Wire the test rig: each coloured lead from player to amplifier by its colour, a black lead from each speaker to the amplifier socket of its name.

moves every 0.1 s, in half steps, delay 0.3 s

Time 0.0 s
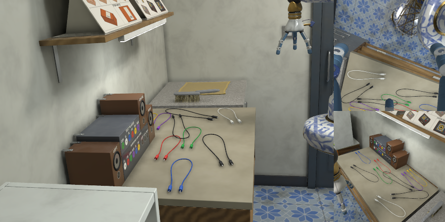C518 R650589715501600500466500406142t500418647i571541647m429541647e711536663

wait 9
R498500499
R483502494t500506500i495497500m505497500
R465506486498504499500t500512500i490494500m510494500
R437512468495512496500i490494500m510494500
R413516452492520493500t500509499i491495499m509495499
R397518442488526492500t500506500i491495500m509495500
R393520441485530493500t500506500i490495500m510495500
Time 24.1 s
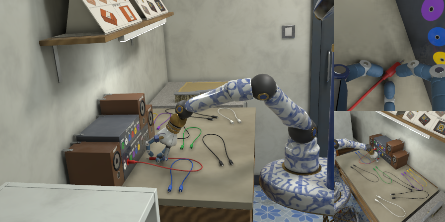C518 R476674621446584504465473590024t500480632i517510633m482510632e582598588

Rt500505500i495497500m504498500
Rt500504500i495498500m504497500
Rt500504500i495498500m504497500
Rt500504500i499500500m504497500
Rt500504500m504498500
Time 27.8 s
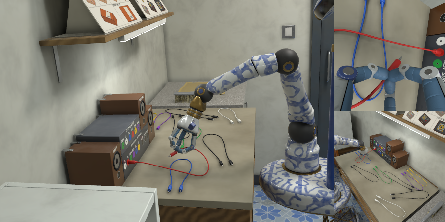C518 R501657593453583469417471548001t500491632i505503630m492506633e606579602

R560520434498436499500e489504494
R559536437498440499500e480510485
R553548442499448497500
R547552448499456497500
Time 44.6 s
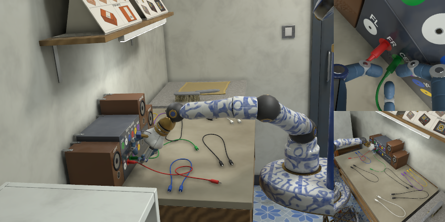C518 R461662599435575513493478597025t500479632i517510633m482510633e581613571

R525478496t500499501
R527470496t500502500
R525470496t500504499
R520474496t500504499
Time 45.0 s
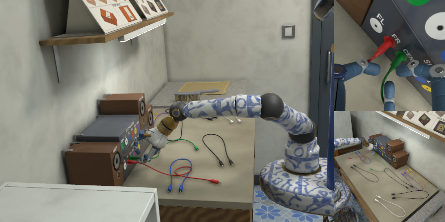C518 R465661597435575512493478597027t500475633i517510633m483510632e584611570

R511484497
hold
hold
R501500498
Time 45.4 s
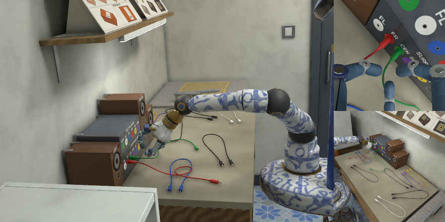C518 R469655596435575513493478597025t500479633i517510633m483510632e589607569

R508498488500496500500
R516496478501490498500
R523496470503472497500
R527502465504454495500e524448535
R528504465504442495500e516442552
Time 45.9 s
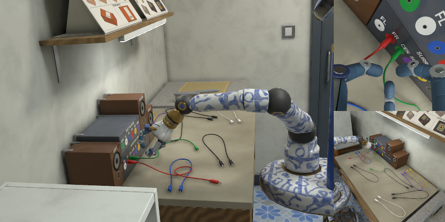C518 R470655595435575512492478597024t500480633i517510633m483510632e590606569

R525504468504438495500e505448561
R523504470504436495500e494460563
R520504471504436495500e484474556
R520506473504436495500
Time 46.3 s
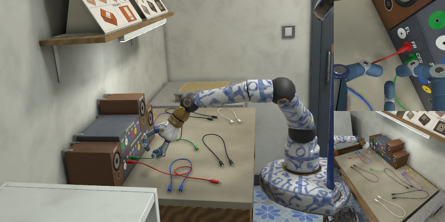C518 R475655587436577495463476590024t500480633i517510633m483510632e595597576

R519506475506436496500
R518506472506438496500
R518506470505436497500
R518506472505436497500e461518516
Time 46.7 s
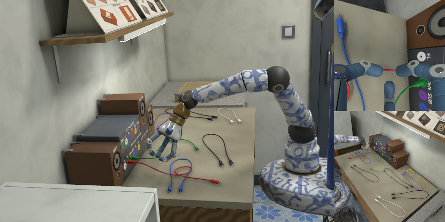C518 R480656580447579469426475562024t500480633i517510633m483510632e592591587

R518508472506436500500e459524509
R519516468506438500500e458528507
R519520468504440499500e460530506
R519524468504446501500e465530503
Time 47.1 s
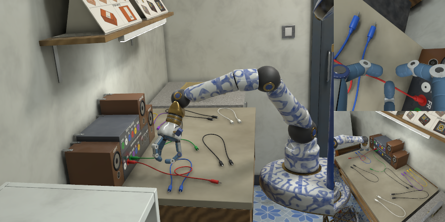C518 R485657574467582453406474520024t500480633i517510633m483510632e585592593

R518526470502458501500e475524498
R517524474502476501500
R512520483
R507510492
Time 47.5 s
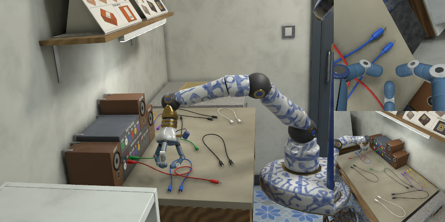C518 R490661567489584446407473477024t500480633i517510633m483510632e577598594

hold
hold
R499506491
R497512482
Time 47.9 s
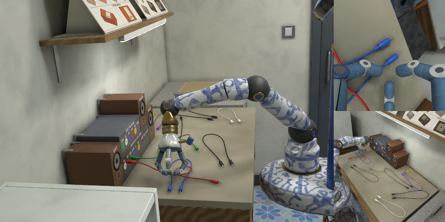C518 R493665563494584446410473467024t500480633i517510633m483510632e576600592

R497522476
R497526478
R499528485498500499500
R499528491
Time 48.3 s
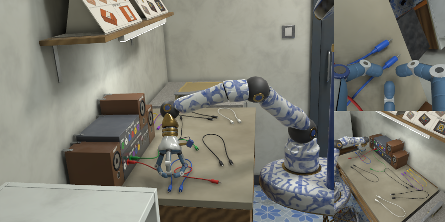C518 R492667560494584446410473467024t500480633i517510633m483510632e576600592

R501522498
R500516500
hold
hold
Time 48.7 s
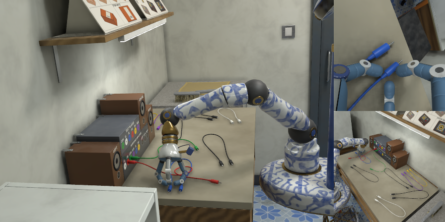C518 R492673557495584446410473467024t500480633i517510633m483510632e575603590

Rt500501500i498499500m501499500
Rt500504500i496497500m504498500
hold
Rt500504500i495497500m504498500
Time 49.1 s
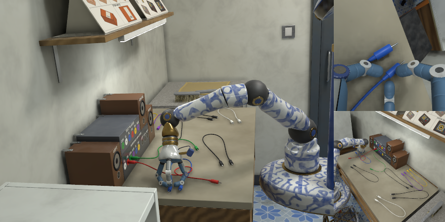C518 R492674557495584446409473467024t500480632i517510633m483510632e574603590

Rt500504500i495498500m504498500
Rt500504500i495498500m504497500
Rt500504500i499500500m504497500
Rt500504500m500499500
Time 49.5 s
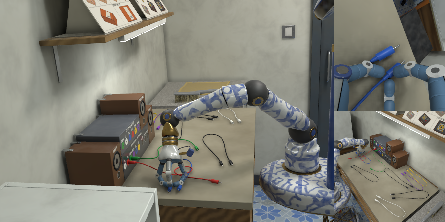C518 R492674557495584446409473467015t500483632i513507633m487508632e574603590

R500506500t500504500i500500499m500500499
Rt500504500
Rt500504501
Rt500500501
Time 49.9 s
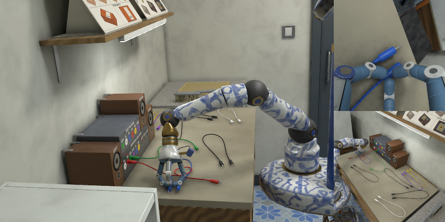C518 R492674557495584445409473467010t500488632i512507633m488506633e574603590

Rt500501498i497498498m504498498
Rt500503497i494496497m506497497
hold
hold
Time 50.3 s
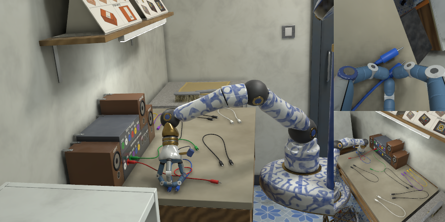C518 R492674557495584445409473467009t500490633i512507632m488507632e575603590

hold
Rm506496496
R500498500t500505497i497498499
R500488500i496498498m507495495
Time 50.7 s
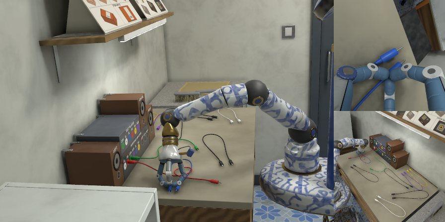C518 R492674557495584445409473467005t500491632i508505630m489507633e575603590

R500476500t500506496i495498498m508495494
R500466500t500506496i496498498m508494494
R500462500i496497498
R500462500t500507496m508494494
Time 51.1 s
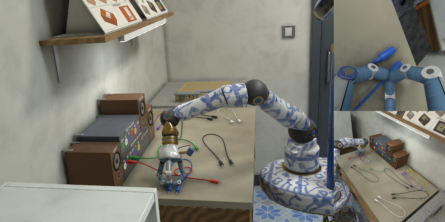C518 R492673557495584446409473467002t500491632i506504629m491507632e575603590

R498462499i496497498e504496499
R500462500e504498499
R501472498
R500486500
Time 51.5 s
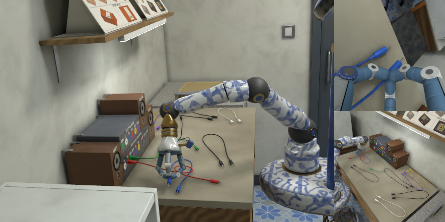C518 R492665557494584446409473467001t500492632i506504629m491507632e576601591

hold
hold
hold
hold
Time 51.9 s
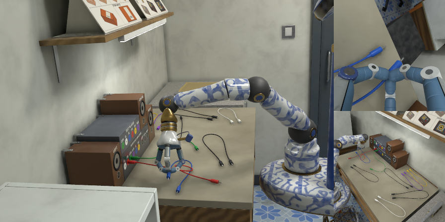C518 R492660557494584446409473467001t500492633i506504630m492507633e577600591

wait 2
R499490515500502500500
R500480532500510500500
R500478557498528499500
R501482572497548497500
R501488580497558497500t500508495i495496497m509493493
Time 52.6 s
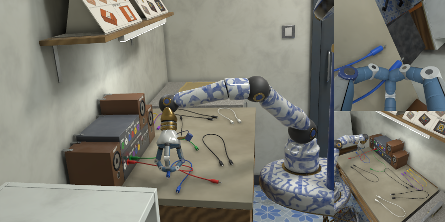C518 R492659559494584446409473469001t500492633i506504630m492507633e577600592

R500494576498562499500t500509494i493496495m510492491e552462503
R500498570498564499500t500510493i492495494m511491490
R499496565496564499500m512491490
R498496563496564499500i492494494
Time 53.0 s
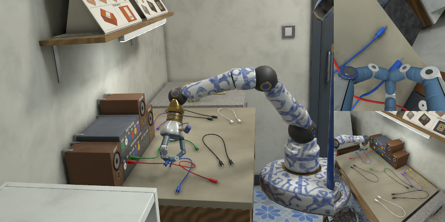C518 R491656574476583449404474503001t500492633i506504630m492507633e584592596

R497498560498564499500
R493498559497564501500e532492479
R489496559497562501500e523502470
R482496559497564501500e511512461
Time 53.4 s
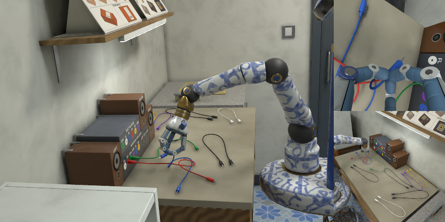C518 R490655589455581463416476548001t500492633i505504630m492507633e595586596

R474498559499564504500e497524453
R461498554499564504500e477542442
R450502549499560504500e460558438
R446518537499552504500e449568445
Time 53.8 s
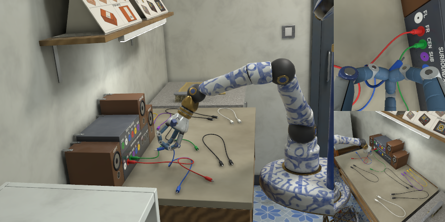C518 R487655602442580485447477582001t500492633i505504630m492507633e599586591

R448532523499542504500e447566457
R464532513499524502500e462548475
R479526506
R493514502t500509494i493495495m511492491
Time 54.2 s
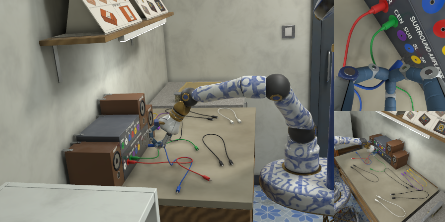C518 R476657612440579509485478596001t500492633i505504630m492507633e591596579

R497504501499500502500t500508495i495496497m509493493
hold
hold
R494498500502494501500i494496496m509492492
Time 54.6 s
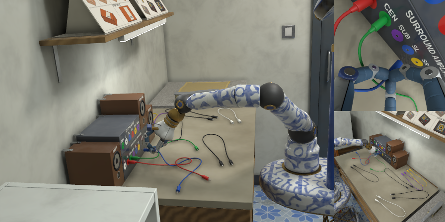C518 R472662613440579513492478597001t500492633i505504630m492507633e585603576

R487498502501488503500
R484500503499490502500
R486500504500494500500
R489502503
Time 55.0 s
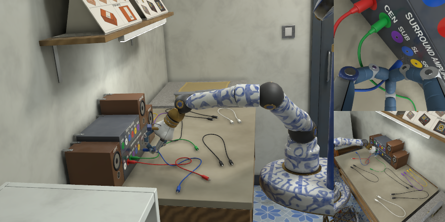C518 R471661613439579512489477597001t500492633i505504630m492507634e585603577

R492506504
R494506504
R494504504
R494502504
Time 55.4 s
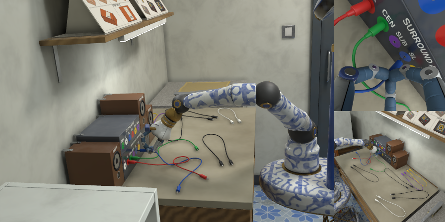C518 R469662614439578509486477596001t500492633i505504630m492507634e583603580

R495502503
R493500502
R491498501t500509494i493495495m511492491
Rt500510493i492495494m512491490
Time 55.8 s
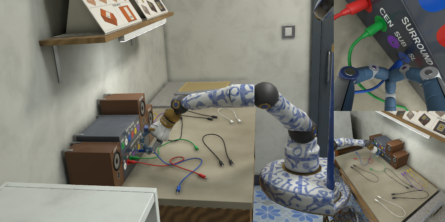C518 R467663615438578509485477596001t500492634i505504630m492507634e581603580

Rt500511492i491494493m513490488
hold
Rt500510493i493495494m511491490
Rt500509494i494496496m510492492
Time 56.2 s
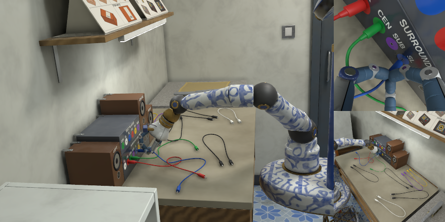C518 R466663615438578509485477596001t500492634i505504630m492507634e581604581

R497500501t500513490i489492490m516489485
Rt500519484i482489482m522485476
R493500502t500520483i481488480m524484474
R489502503t500522480i478486476m526483470
R485504506t500524478i477485473m528482466
R483504507499500502500t500525476i476485471m529481464
R481504506
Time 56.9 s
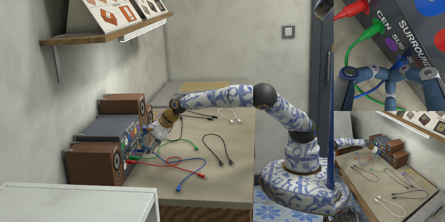C518 R466663615439578509485477596000t500492633i504504630m492507634e580604581

R479506506
hold
hold
R486504504
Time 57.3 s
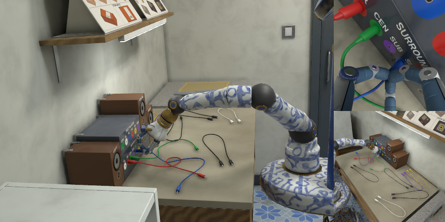C518 R465663615438578509485478596000t500492633i504504630m492507634e579605582

R495502503
R499500502
R504498501
R504498501
Rt500524478i478485474m528482466
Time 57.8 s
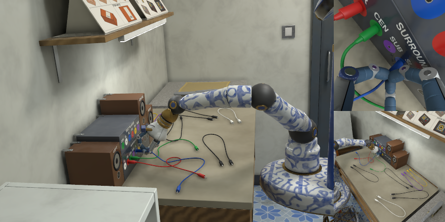C518 R465663615438578508485478596000t500492633i504504630m492507634e579605582

Rt500521481i481487479m525483472
Rt500522479i479486476m527482469
Rt500522480i479486477m526482470
Rt500520482i481487480m524483473
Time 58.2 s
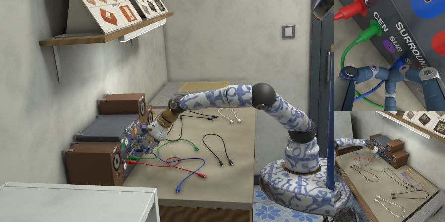C518 R465663615438578509485478596000t500493634i504504630m492507634e579604581

Rt500512488i488492488m516488482
Rt500497496i503500497m502496493
Rt500488500i512506502m491502498
Rt500487501i513507503m490503499
Rt500488501m490504501
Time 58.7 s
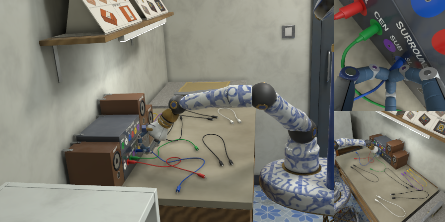C518 R465663615438578509485478596000t500493634i504504631m492507634e580604581

Rt500496500i505503502m495502501
hold
hold
R504498499t500501500
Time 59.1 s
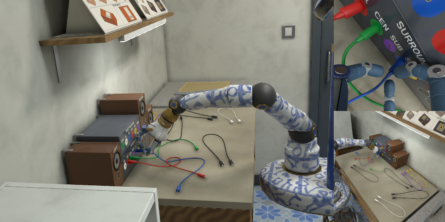C518 R465663615438578509485478596021t500480633i516509632m484509632e580604581

R509498499
R513494498
R518488496
R525478494
R527470494
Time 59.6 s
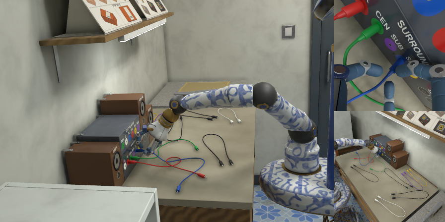C518 R466662615438578509486478596024t500480633i517510633m482510632e581604581

R525470496e524488491
R520474496
R511484497
hold
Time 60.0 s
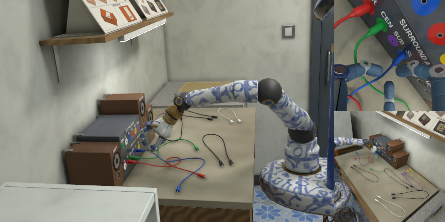C518 R471658614438578509485478596024t500480633i517510633m482510632e586600580

hold
hold
R505496516
R511494537501504498500
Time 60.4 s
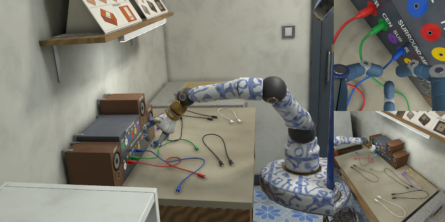C518 R474655613438578509485478596024t500480633i517510633m482510632e588599579

R520494568501512498500
R525496590501518498500
R530498607501524498500e489496515
R532500614503528497500e481506513
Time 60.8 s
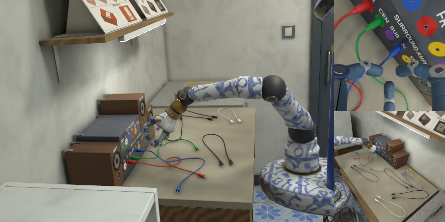C518 R475654617438578510487478597024t500480633i517510633m482510632e588598581

R533502616503532497500e475510513
R532502618501534496500e468514515
R531504616501536496500
R532504614502538494500
